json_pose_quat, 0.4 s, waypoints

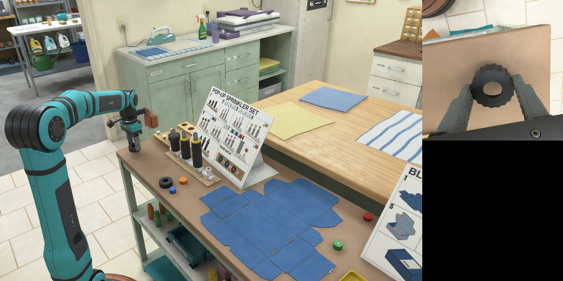R 609 197 49, 0 0 -100, 32 95 0, 52. Base. Camera -327 -784 793, 74 45 -49, 50 -87 -4
{"arm": {"position": [0.609, 0.197, 0.049], "rotation": [0.001, -0.163, -0.987, 0.000], "gripper": 0.052}, "base": [0.000, 0.000, 0.000]}

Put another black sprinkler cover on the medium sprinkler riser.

{"arm": {"position": [0.613, 0.171, 0.138], "rotation": [0.001, 0.131, -0.991, 0.001], "gripper": 0.041}}
